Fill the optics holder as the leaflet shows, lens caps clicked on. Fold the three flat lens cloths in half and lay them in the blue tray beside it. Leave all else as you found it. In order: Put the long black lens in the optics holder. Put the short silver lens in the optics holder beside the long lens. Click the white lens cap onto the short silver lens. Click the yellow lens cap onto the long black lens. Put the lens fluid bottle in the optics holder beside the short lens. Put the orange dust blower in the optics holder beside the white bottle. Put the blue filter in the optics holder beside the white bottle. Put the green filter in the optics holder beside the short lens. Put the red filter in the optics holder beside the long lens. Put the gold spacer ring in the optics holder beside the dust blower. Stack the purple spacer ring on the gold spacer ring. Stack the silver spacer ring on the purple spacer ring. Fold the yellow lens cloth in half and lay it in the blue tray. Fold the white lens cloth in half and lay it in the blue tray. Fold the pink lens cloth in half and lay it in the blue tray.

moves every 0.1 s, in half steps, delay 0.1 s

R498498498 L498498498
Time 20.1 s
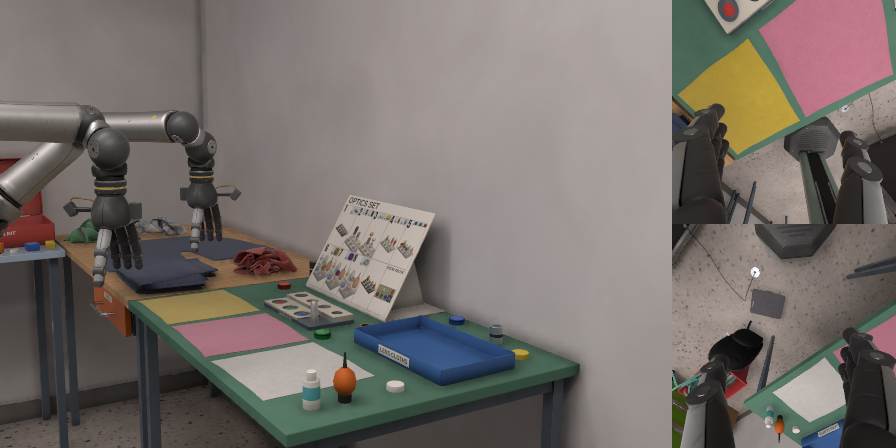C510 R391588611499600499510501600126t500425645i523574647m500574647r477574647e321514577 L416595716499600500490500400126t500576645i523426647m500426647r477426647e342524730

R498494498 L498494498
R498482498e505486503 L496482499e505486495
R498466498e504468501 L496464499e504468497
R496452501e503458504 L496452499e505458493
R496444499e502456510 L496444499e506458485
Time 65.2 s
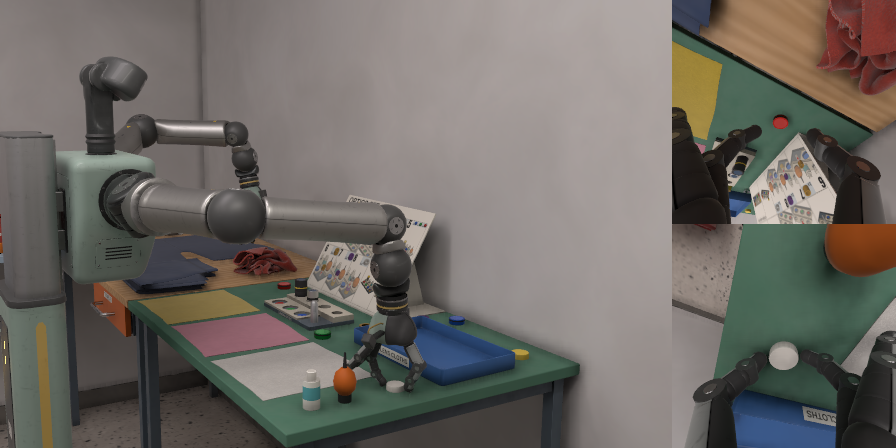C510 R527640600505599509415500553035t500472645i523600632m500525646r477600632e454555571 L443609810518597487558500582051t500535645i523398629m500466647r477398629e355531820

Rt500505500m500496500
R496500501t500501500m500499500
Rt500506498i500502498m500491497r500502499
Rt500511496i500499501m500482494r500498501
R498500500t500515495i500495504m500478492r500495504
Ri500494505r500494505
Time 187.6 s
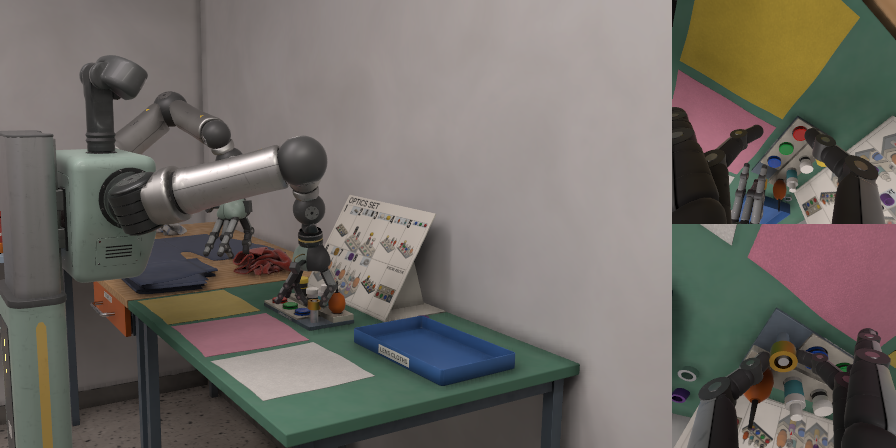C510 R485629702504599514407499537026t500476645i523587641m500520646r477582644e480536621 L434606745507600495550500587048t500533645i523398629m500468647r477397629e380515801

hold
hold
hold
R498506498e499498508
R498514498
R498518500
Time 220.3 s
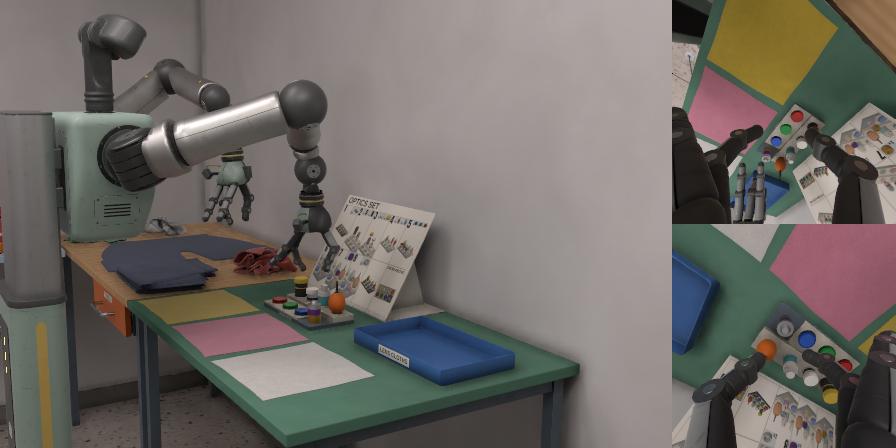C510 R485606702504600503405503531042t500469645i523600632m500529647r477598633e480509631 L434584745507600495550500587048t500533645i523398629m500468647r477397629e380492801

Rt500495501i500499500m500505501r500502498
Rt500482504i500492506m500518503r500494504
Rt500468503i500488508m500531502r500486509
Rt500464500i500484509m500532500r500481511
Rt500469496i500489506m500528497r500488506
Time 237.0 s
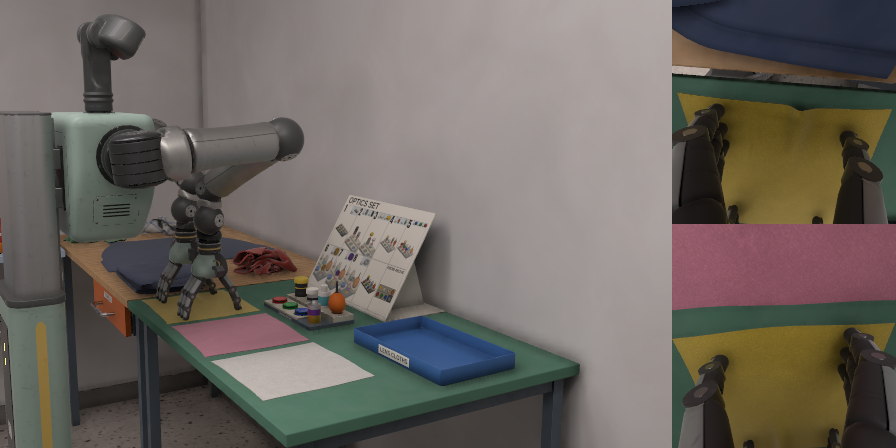C510 R418641727499600500413499450126t500427644i523573646m500570646r477570647e467529689 L396641766500600499587501550126t500574645i523428646m500429647r477428647e363535823

Rt500512500i500487500m500489500r500489500 L500500498t500488500i500513500m500512500r500512500
Rt500510500i500487500m500489500r500489500 Lt500490500i500513500m500512500r500512500
Rt500509501i500487501m500488500r500488500 Lt500492500i500512500m500512500r500512500
Rt500508501i500487501m500488501r500488501 Lt500492500i500513500m500512500r500512500
Rt500508501i500487501m500493501r500494501 Lt500493500i500512500m500512500r500512500
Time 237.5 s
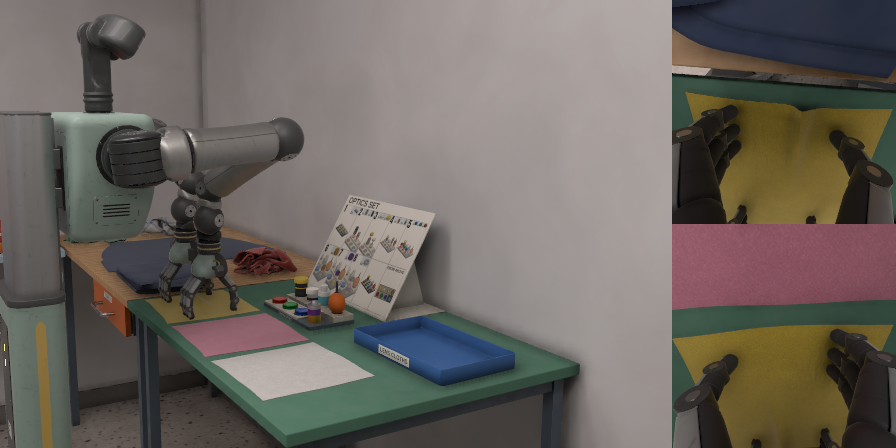C510 R417641727499600500413499450099t500438644i523557646m500555646r477555646e467529689 L395641766500600499587501550099t500561645i523444646m500444646r477444646e363535822

Rt500509500i500494500m500494500r500494500 Lt500492500i500507500m500506500r500506500
Rt500510500i500494500m500495500 Lt500491501i500506501m500506501r500506501
Rt500510500i500494500m500495500r500495500 Lt500490501
Rt500505500m500495500r500495500 Lt500494501i500507501m500506501r500506501
Rr500496500 Lt500486500i500512500m500511500r500511500
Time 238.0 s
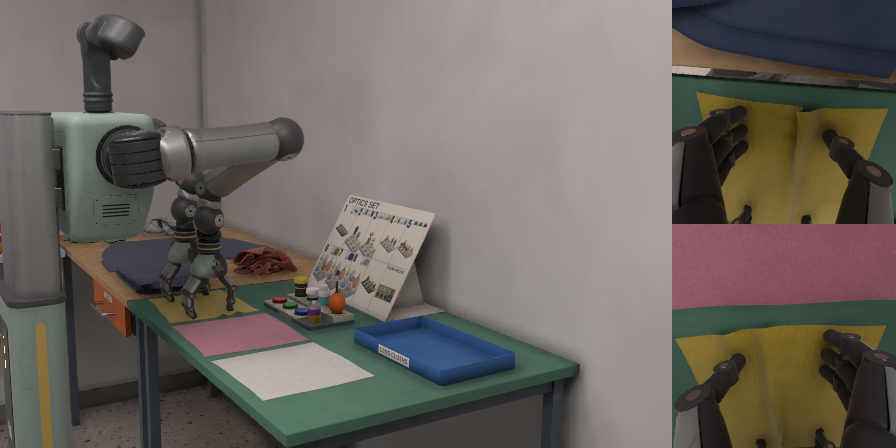C510 R417641727499600500413499450085t500447645i523551646m500550646r477549646e467529689 L395640766499600499587501550084t500553645i523451646m500451647r477451647e363534822

Rt500503500 Lt500479499i500516499m500516499r500516499
Rt500504500 Lt500479498i500515499m500515499r500515499
Rt500505500 Lt500483498i500512499m500512499r500512499
Rt500508501i500494501m500494501r500495501 Lt500488498i500512499m500511499r500511499
Rt500517500i500489501m500490500r500490500 Lt500494499m500510500r500509500
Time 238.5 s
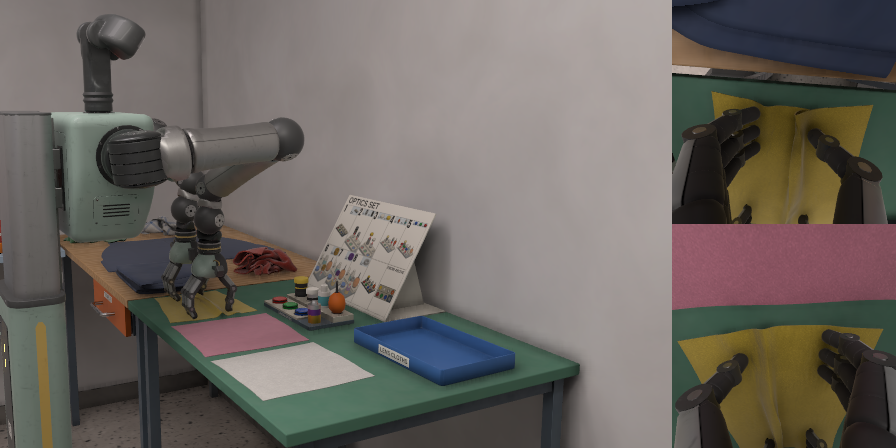C510 R417641727499600500413499450080t500450645i523550646m500548646r477547646e467529689 L396640766500600499587501550049t500533644i523467646m500467646r477467646e363534823

Rt500523498i500485500m500486500r500486500 Lt500498500i500509500m500508500r500507500
Rt500521497i500486499m500487499r500488499 Lm500507500r500505500
Rt500516497i500484499m500488499r500489499 L502502500t500501501
Rt500507499i500486499m500489499r500490499
R504502499t500502500i500489500m500491500 Lt500502501m500505500r500501501
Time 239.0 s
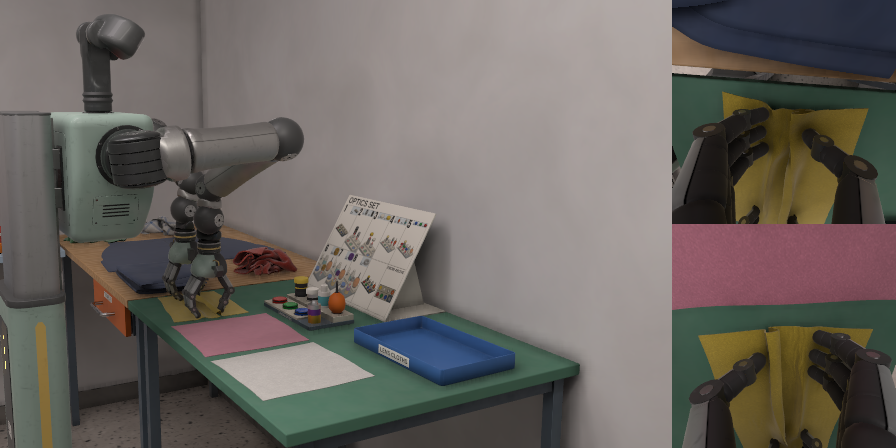C510 R417641727499600499413499450043t500473643i523538646m500534646r477532646e467529689 L395640766499600499587501550040t500530644i523475646m500473646r477476646e363534822

Rt500499501i500491500r500495500 Li500503500
Rt500498501
Rt500498501
Rt500498501i500495500
Rt500498501
Rt500498501r500499501
Rt500498501
hold
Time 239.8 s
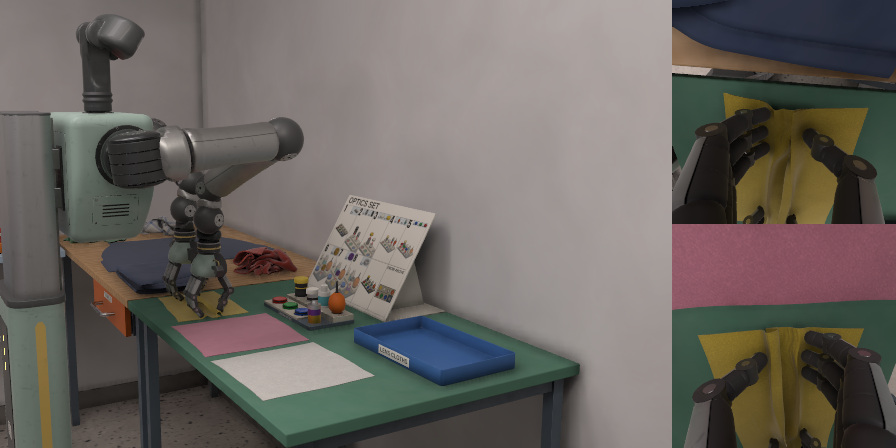C510 R417640727499600499413499450038t500472644i523531646m500527646r477527646e467529689 L395640766499600499587501550039t500531645i523476646m500474646r477477646e363534822

Ri500497500
Rr500498500
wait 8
Rt500495501i500500501m500502501r500501501 Lt500505501i500498501m500500501r500497501
R504504499t500484502i500511502m500514502r500513502 Lt500515502i500484503m500486502r500483502
Rt500472501i500524501m500527501r500527501 Lt500527501i500469501m500471501r500468501
Rt500471500i500527500m500529500r500529500 Lt500527500i500466500m500467500r500466500
Rt500474498i500528498m500527498r500529498 Lt500520498i500466497m500467497r500467497
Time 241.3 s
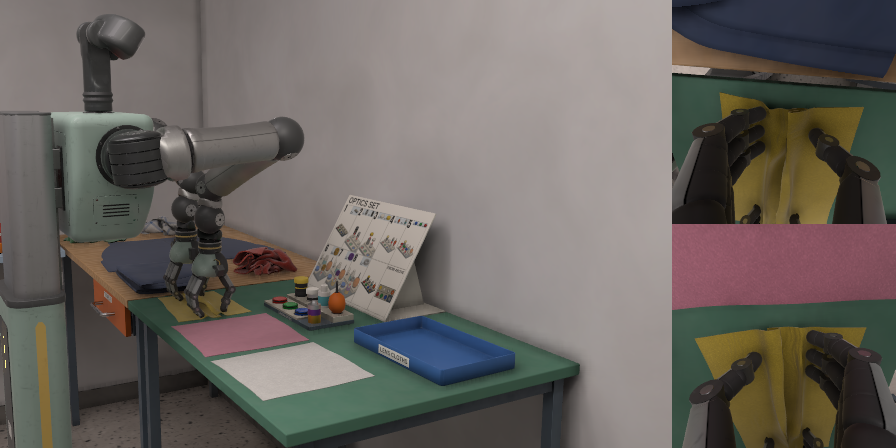C510 R419640728499600500413499450069t500455646i523540648m500542648r477540648e468529688 L397640767500600500587500550069t500548647i523462648m500461648r477461648e363534823

Rt500486498i500525497m500521497r500524496 Li500472496m500472496r500473496
Rt500495499i500523497m500507499r500518496 Lt500505499i500481495m500475495r500486497
Rt500498499i500519496m500498500r500502499 Li500499500m500483496r500501500
Ri500510497r500495501 Li500507502m500502500r500506501
Rt500501500i500495501r500493502 Lm500510502r500506501
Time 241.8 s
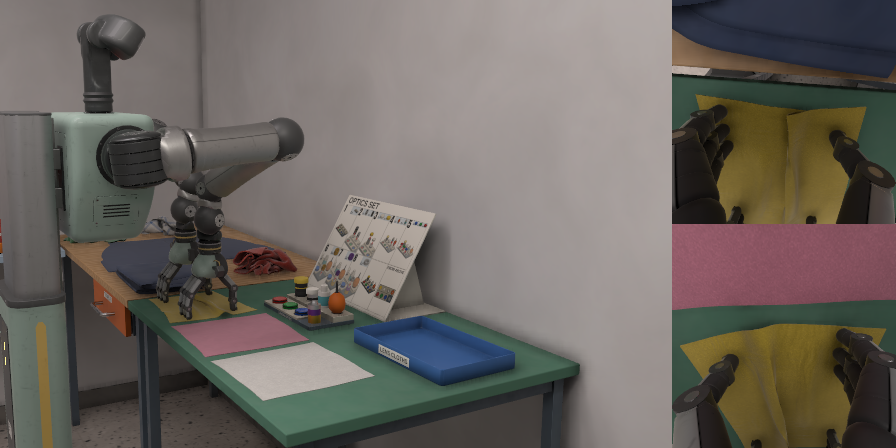C510 R418641728499600500413499450108t500437644i523570644m500563646r477566645e467529689 L395641766500600500587500550118t500563645i523432645m500427644r477434645e363535822

Ri500490502m500496500 Li500506501m500511503r500504501
Rt500506501i500492503m500496501r500496501 Lt500495501i500504501m500504502r500504501
Rt500514503i500492503m500493502r500492502 Lt500487502i500507502m500505502r500507502
Rt500523502i500490503m500489502r500488502 Lt500479502i500511502m500509502r500511502
Rt500525501i500487503m500488502r500487502 Lt500477501i500512502m500511502r500512502
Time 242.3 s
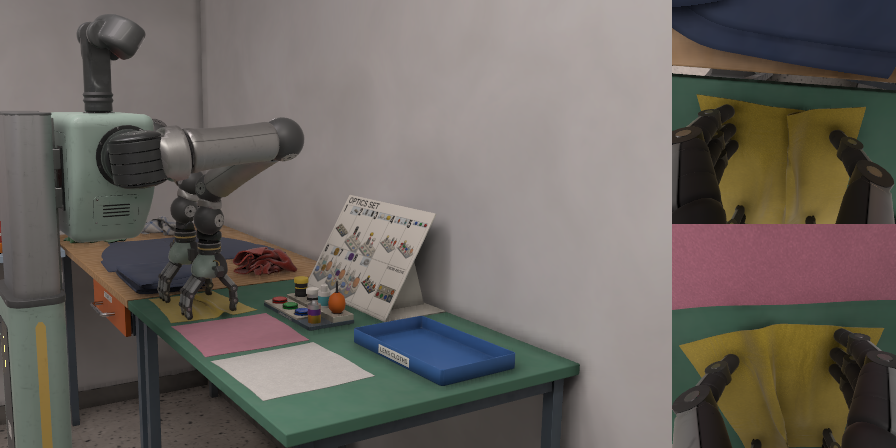C510 R418641728499600500413499450101t500441645i523562647m500559647r477559647e467529689 L396640766500600500587500550105t500560645i523438647m500438647r477439647e363534822

Rr500490501 Lt500482501m500508502
Rt500512500i500493501m500495500r500495500 Lt500491501i500505501m500504501r500505501
Rt500503500i500496500m500498500r500499500 Lt500498500i500502500m500501500r500502500
Rt500499499m500499499r500500499 Lt500501499i500501499r500501499
Rt500498499i500496499 Lt500502499m500500499
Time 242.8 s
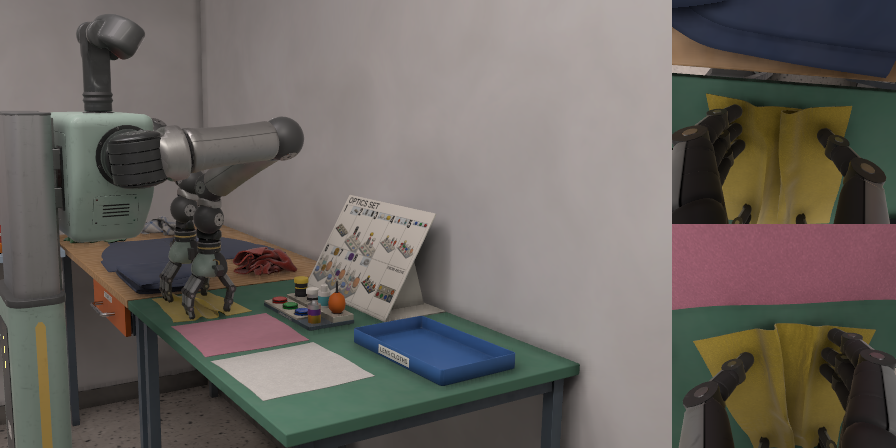C510 R418640727499600500413499450079t500455646i523557648m500551647r477550648e467529689 L395640766500600499587500550089t500549646i523445647m500443648r477446647e363534823

Rt500497499 Lm500501499
Lt500502499r500501500
Rt500497500m500499500 Lt500503500
Rt500496500
Lt500503500
hold
Rt500496500
hold
Rt500496500
Lt500503500
Rt500496500
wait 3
Rt500494501i500500501m500502500r500503500 Lt500505500i500498500m500498500r500498500
Rt500485502i500507501m500511501r500511501 L502504500500500500500t500513501i500491501m500492501r500491501
Rt500476501i500515501m500518501r500519501 Lt500518501i500488501m500487501r500487501
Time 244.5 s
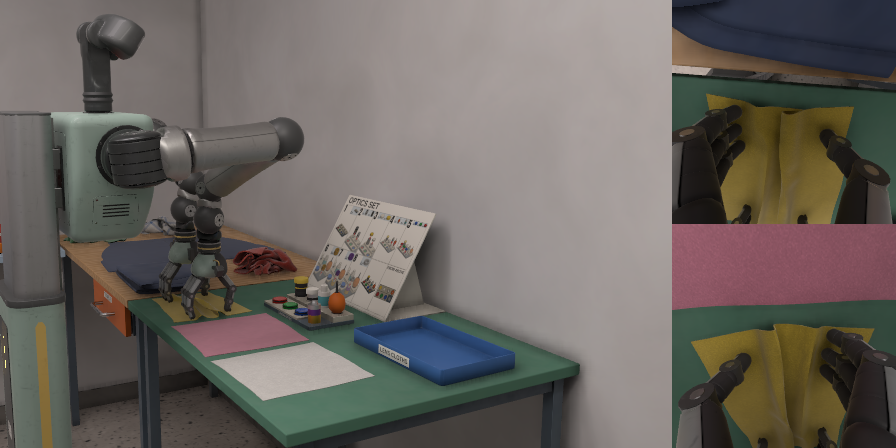C510 R418640727499600500413499450086t500450646i523557647m500554647r477553648e467529689 L396640766499600499587501550096t500555646i523443647m500441647r477444647e363534823

Rt500477499i500513500m500519499r500519499 Lt500520499i500486500m500485499r500485500
Rt500478497i500512498m500512498r500512498 Lt500519497i500487499r500487499
Rt500483496i500508498m500506499r500507499 L504506501500500502500t500518495i500492499
Rt500484494i500508498 Lt500515495m500498500r500495499
Rt500489495r500501500 Lt500510496
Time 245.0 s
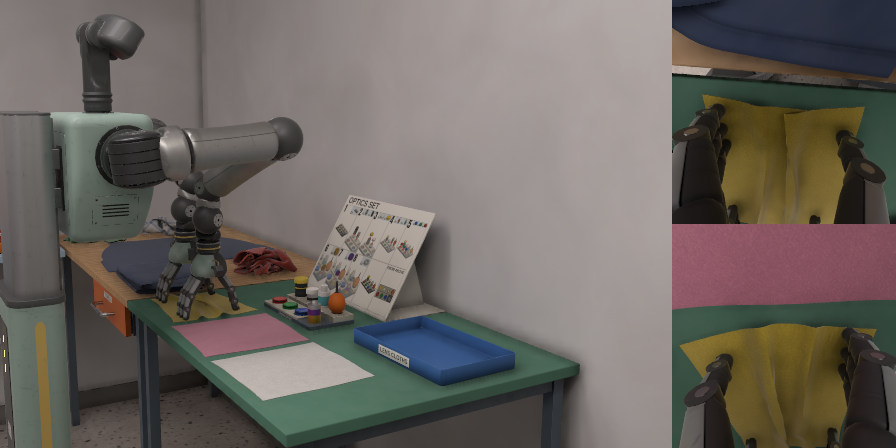C510 R418641728500600500413500450126t500425645i523574646m500574646r477574647e467529689 L396641766499600499587501550126t500575645i523426647m500426646r477427647e363535822

Rt500494497 Lt500505498r500497499
Rt500501500 Lt500500499r500497499
Rt500503502 Lt500499501
Rt500504502i500499500 Lt500498501
Rm500499500r500499500 Lt500497502
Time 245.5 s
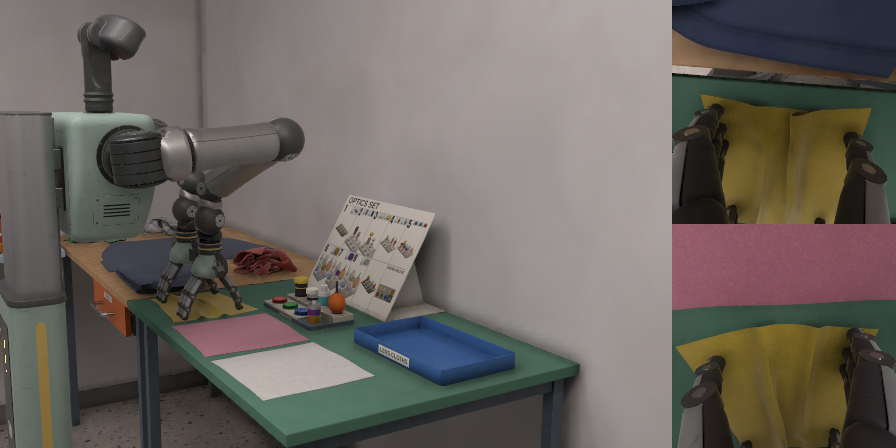C510 R418641728499600500413499450126t500422644i523576646m500574646r477575646e468529689 L396641766499600499587502550126t500579643i523425647m500426647r477425647e364535822

Lt500496502
Rt500503502i500498501m500499501 Lt500496502m500501500
Rr500498501 Lt500496502
Rt500504502i500497501 Lt500496502i500501500r500499499
Rr500499501 Lt500496502
Rm500499500 Lt500496502
Rt500504502i500498501 Lt500495502
Rr500499500
Rm500498500 Lr500501500
hold
Rt500505501 L498498498497500505500t500495502r500501501
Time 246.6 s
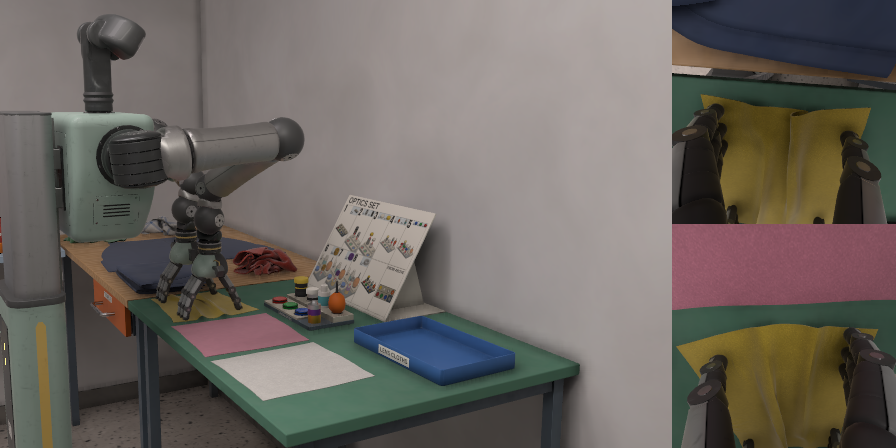C510 R418641728499600500413499450126t500423645i523574647m500574647r477574647e467529689 L396641766499600499587501550126t500576645i523426646m500426646r477425646e364535822

L500496498495500509500
Rt500505502 L500494500494500511500
Rm500500501 L502492500494500511500
L504492499494500511500
L506494501495500509500
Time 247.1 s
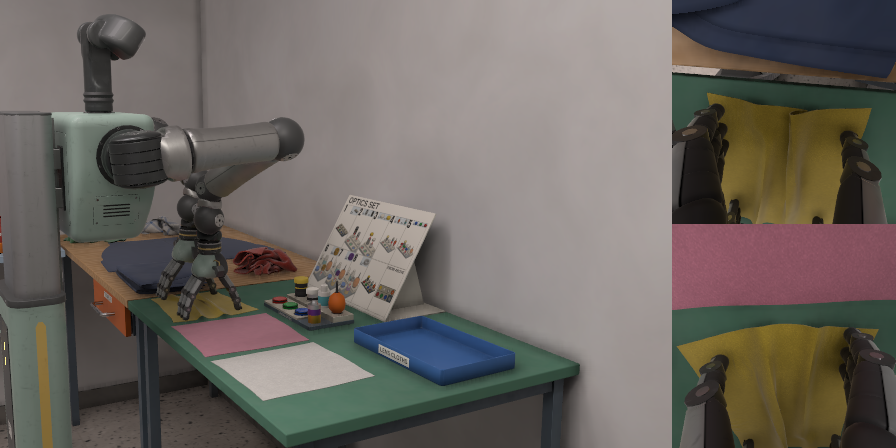C510 R418641728500600500413500450126t500425645i523574647m500573647r477574646e467529689 L396639767492600495587509549126t500576645i523426646m500426647r477426647e364533822

Rt500503501 L509496503497500507500
Ri500498501 L513498506
Rt500502501r500501500 L515500507t500498500
Rm500501499 L517502507t500501499
Ri500498500 L518504509t500505498
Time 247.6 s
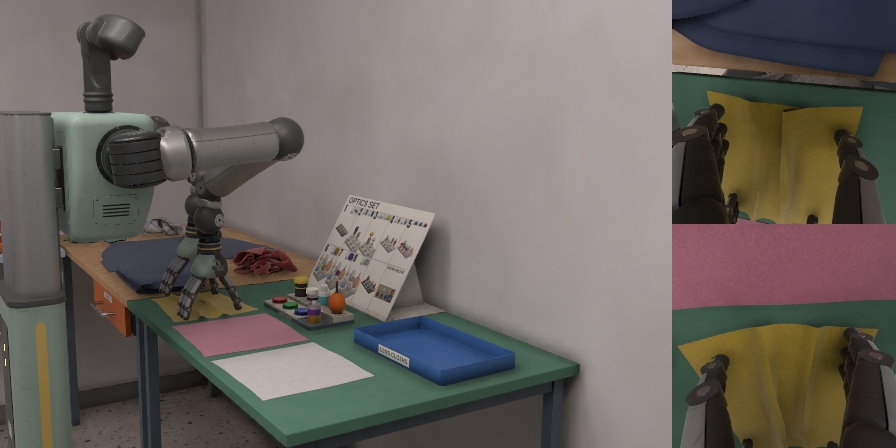C510 R418641728499600500413499450126t500425645i523574647m500573647r477574647e467529689 L399638768489599494586512549123t500567648i523426646m500426647r477426647e365532822

Rr500499500 L520504509t500509497
R500500498497500505500r500499500 L520504511t500511496
R502496500495500509500 L520504511t500512496
R502496500494500511500i500501500 L518502509t500512495e511492496
R504494499494500513500 L515500506t500509496e511492496
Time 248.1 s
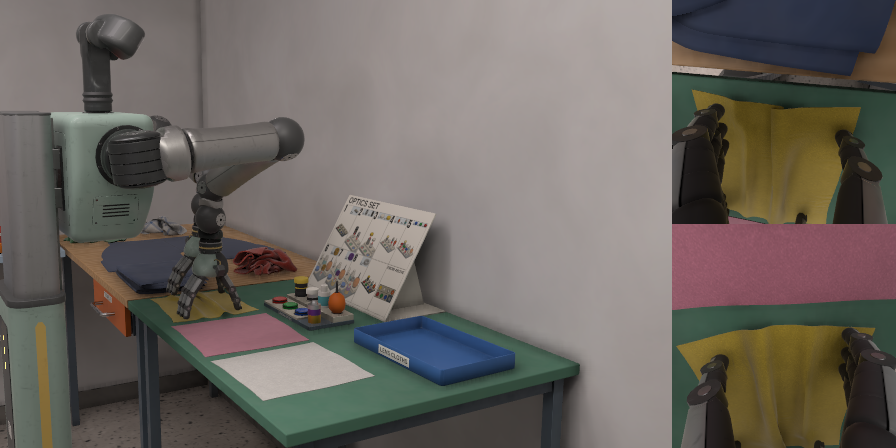C510 R418640728496600498413496450126t500425645i523572647m500574646r477574647e468529687 L403639771489599494586512549126t500574645i523426646m500426647r477426647e367532821

R504496499494500513500t500502500 L515500504
R506496501494500511500t500501500 L513498504
R509500503 L511498504t500497501
R511502504 L511498506t500495502
R513502504t500498499 L511498504
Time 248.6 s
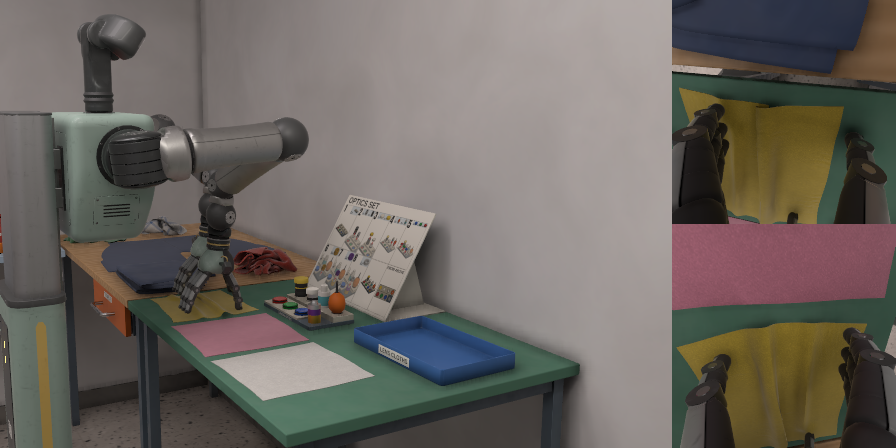C510 R419638729489599494414488450126t500428646i523574647m500574646r477574647e470529685 L407639773489599494586513549126t500579643i523426646m500426647r477426647e368531821

R513502504t500496499 L513498504t500497502
R513502504 L513498504
R513502504t500494498 L509498505
R509502503t500494498 L507498503
R506504501t500493497 L504500501
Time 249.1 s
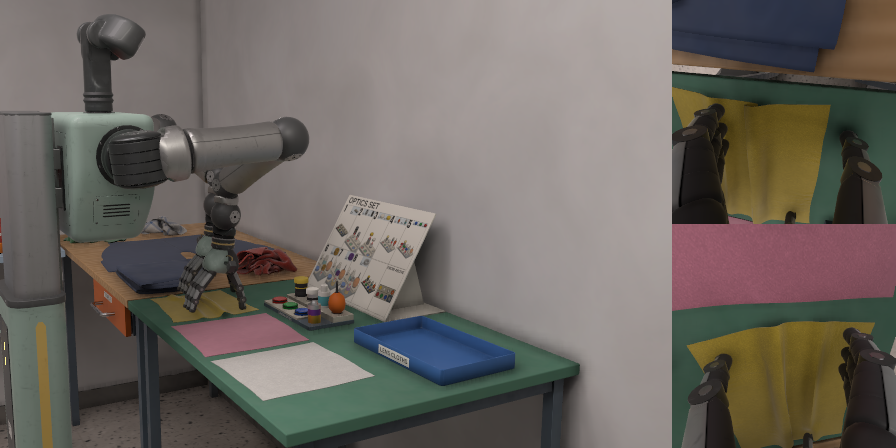C510 R422638730489599494414488450126t500427646i523574647m500574646r477574647e470529685 L410639775489599494586513549126t500575645i523426646m500426647r477426647e369531820

R504502499
Rt500494497
hold
Lt500501499
Rt500500499i500498500m500498500r500498500 L500498498t500499499i500502500m500502500r500502500
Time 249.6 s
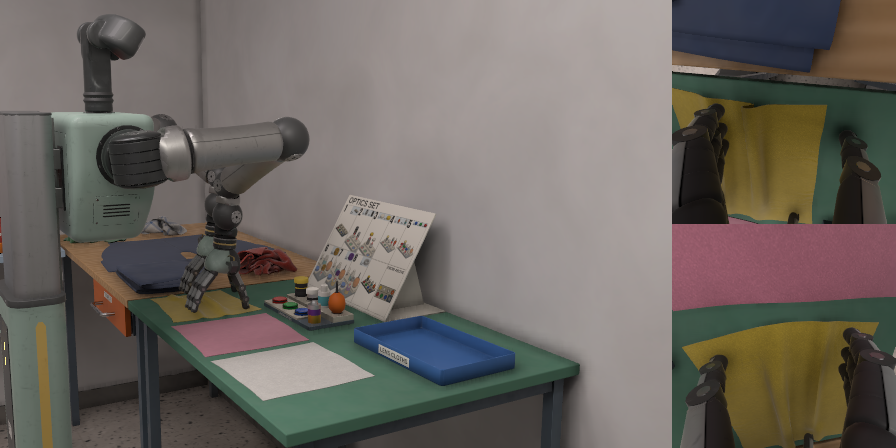C510 R423639730489599494414487450126t500423644i523574647m500574646r477574647e470529684 L410639775489599494586513549126t500575645i523426646m500426647r477426647e369531820

Rt500506500i500495500m500494500r500495500 L500496498t500495500i500506500m500505500r500505500
R500498498t500510501i500492500m500491500r500492500 Lt500492500i500509500m500508500r500508500
R500494498t500513501i500491500m500490500r500490500 L499492496t500490500i500510500m500510500r500510500
R497492496t500513501i500490500m500490500r500490500 L499488496t500490500i500510500m500510500r500510500
R497490496t500510500i500490500m500490500r500490500 L497486496t500492500i500510500m500510500r500510500
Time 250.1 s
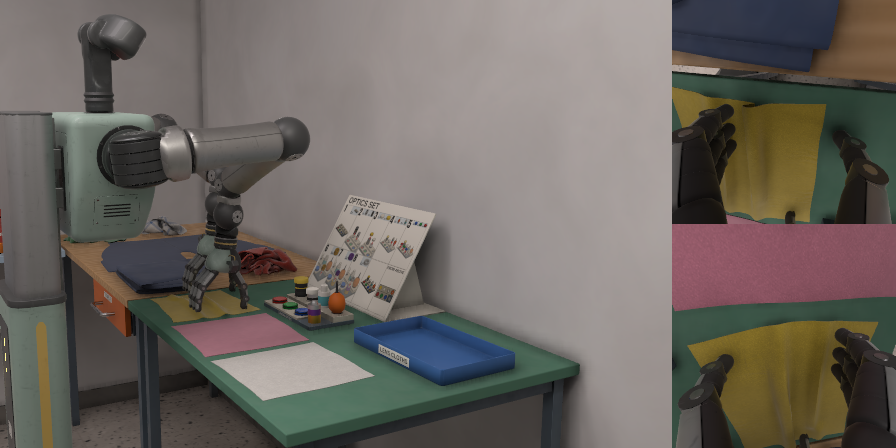C510 R423638730489599494414487451108t500435645i523562647m500561647r477561647e471528684 L411637775489599494586513549108t500564645i523439647m500439647r477438647e369530820

R497490496t500507500i500489500m500489500r500489500 L495488497t500493500i500510500m500510500r500510500
R498492498502500498500t500506500i500489500m500489500r500489500 L493492493500500498500t500494500i500511500m500511500r500510500
R497494496t500506500i500489500m500489500r500489500 L488494492502500498500t500493500i500511500m500511500r500510500
R495496497502500498500t500508500i500489500m500489500r500489500 L486496490502500498500t500493500i500505500m500504500r500509500
R497498494502500498500t500509500i500489500m500489500r500489500 L486498488502500498500t500492500i500505500m500504500r500504500
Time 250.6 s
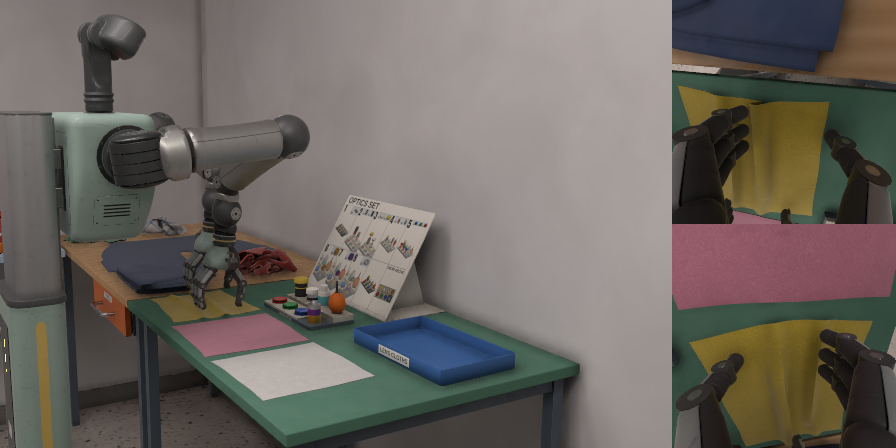C510 R422636730490599495414488450082t500445645i523545647m500545647r477545647e470527684 L408635774490599494586512549084t500555646i523454647m500453647r477453647e367530821

R495500495501500496500t500510500i500496500m500495500r500495500 L486500488503500495500t500491500m500504500r500504500
R495500495t500510500i500495500m500496500r500495500 L484500489t500500499i500501500m500501500r500501500
R495498495502500498500t500510500 L484498489502500498500t500493500i500506500m500506500r500506500
R497498494504500497500t500499500i500499500r500499500 L484498489502500498500t500500499i500501500m500501500r500501500
R497500494503500495500t500506499i500494499m500494499r500494499 L486498488502500498500t500496500
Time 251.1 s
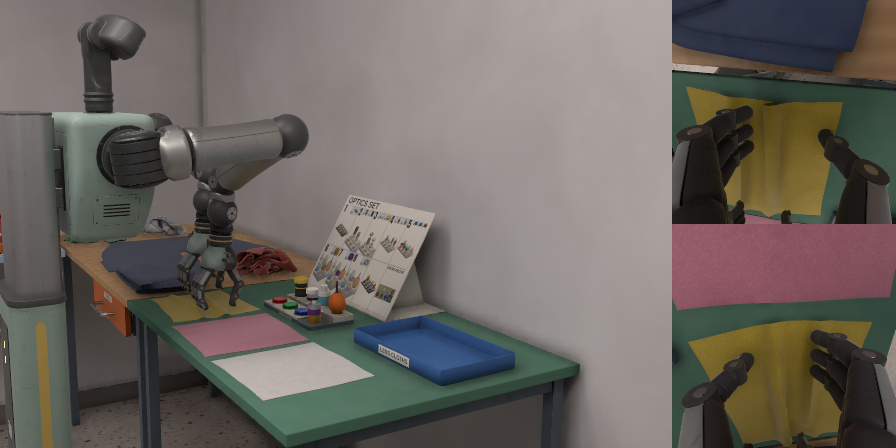C510 R421636729493600496414492450064t500456645i523538647m500538647r477538647e470527685 L405636771493600496587508549072t500548645i523458647m500458647r477458647e365530822

R495500495t500502500i500499500m500499500r500499500 L486500488503500495500t500495500i500502500m500502500r500502500
R495498497502500498500t500504500 L484500489t500487499i500506499m500506499r500506499
R495498497502500498500t500504499i500499500m500499500r500499500 L484500489502500498500t500499500i500499500m500499500r500499500
R495500495501500496500t500503500i500501500m500501500r500501500 L486498490502500498500t500502500r500497500
R495500495 L488500490501500496500t500504500
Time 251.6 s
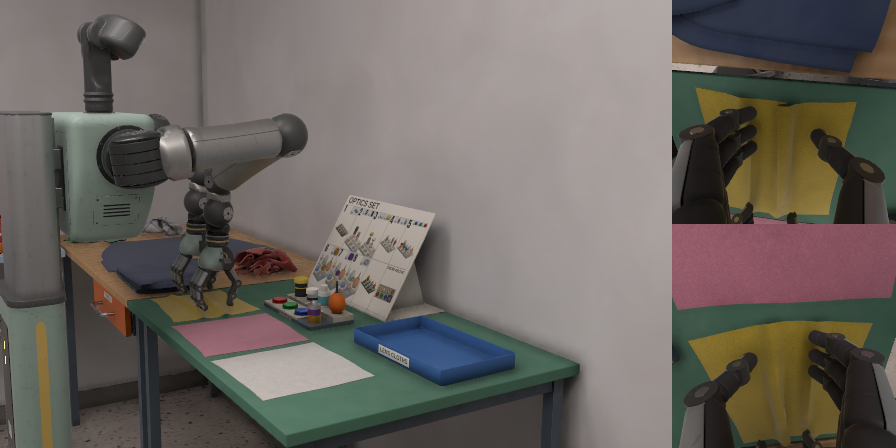C510 R420637729496600498413495450057t500461645i523536647m500536646r477535647e469527686 L401636769496600498587505549067t500543645i523459647m500458647r477459647e364531822

R495500495502500498500 L488502492502500498500
R495502497502500498500r500501500 L491504493502500498500
R497504496 L495504493
R499506496 L497506494
R500508498502500500500 L497508496e508500497
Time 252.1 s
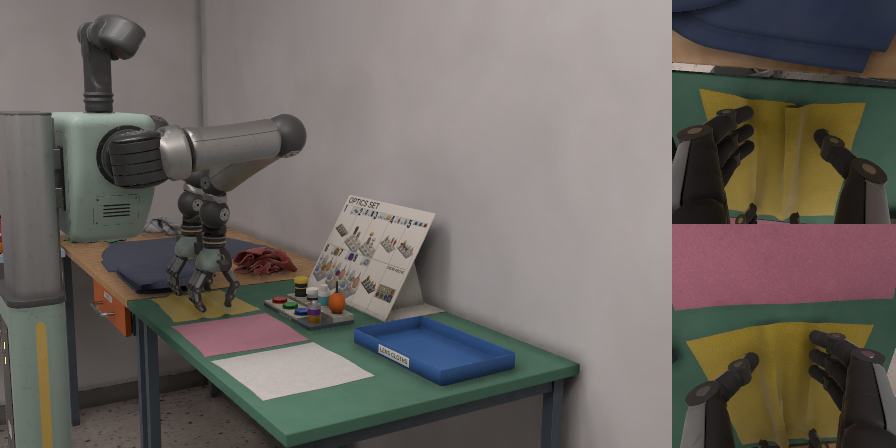C510 R420638728497600498413497450057t500461645i523537647m500537646r477536647e469527687 L399637767498600498587503549070t500544645i523457647m500457647r477457647e364532822

R500508498e498500502 L498510498
R499508496 L500508498
R500506498 L500508498
R498506498 L500508498
R500506498 L500506498
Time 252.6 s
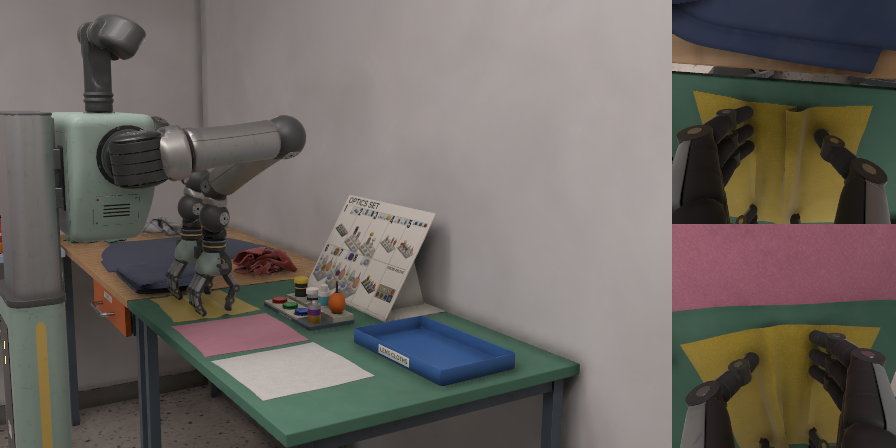C510 R420640728497600499413497450057t500461645i523537647m500537646r477536647e468528687 L399640767498600498587503549070t500544645i523457647m500457647r477457647e364533822

R500504498 L500504498
R499504496
hold
Lt500501500
hold
Rt500499500
Lt500502500i500498500m500499500r500498500
R500502498 Lt500507500i500494500m500495500r500495500
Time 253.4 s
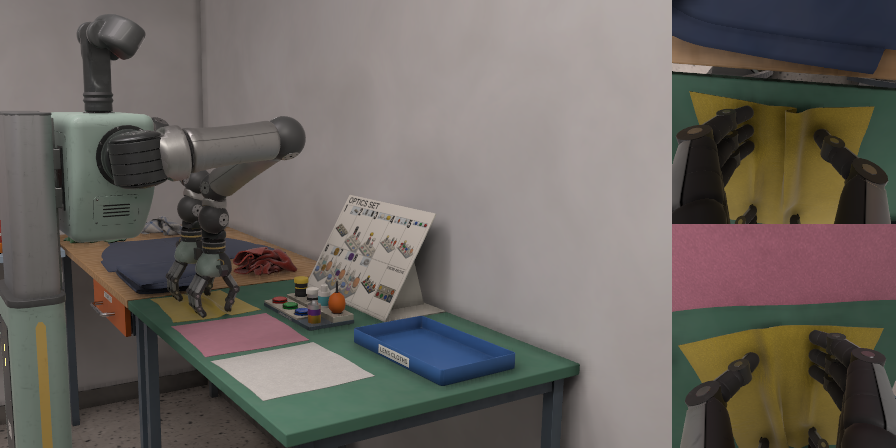C510 R420640728498600499413498450057t500462645i523537647m500537646r477536647e468528688 L399640767498600499587502549070t500544645i523457647m500457647r477457647e364534822

Lt500512500i500489500m500492500r500492500
L500502498t500517500i500485500m500489500r500489500
Lt500521499i500487500m500489500r500489500
Lt500525497i500490499m500489499r500488499
Lt500525495i500492499m500489499r500489499
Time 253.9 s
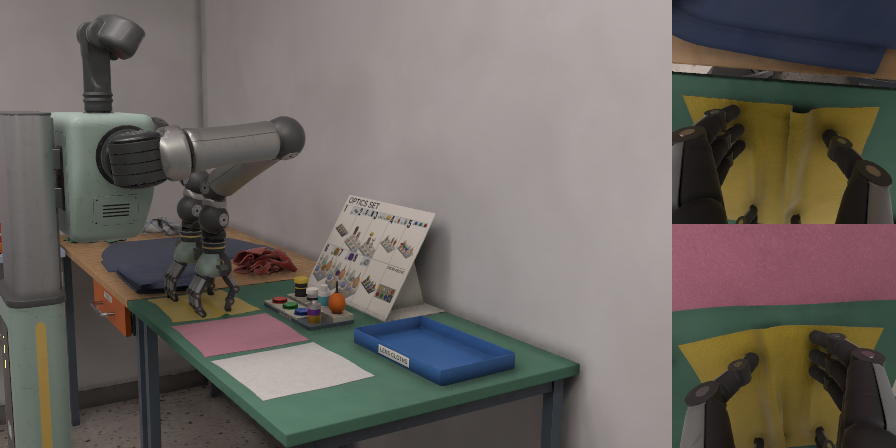C510 R420640728498600499413498450057t500462645i523537647m500537646r477536647e468528688 L399640767499600499587502549101t500562645i523440647m500443647r477443647e364534822

L500502498500500500500t500519496i500491500m500488500r500489500
Lt500512498i500490500m500488500r500491501
Lt500501503i500489500m500489500r500492501
Lt500498503i500492499m500492499r500492499
L497500496502500500500t500496503i500495500m500497500r500493499
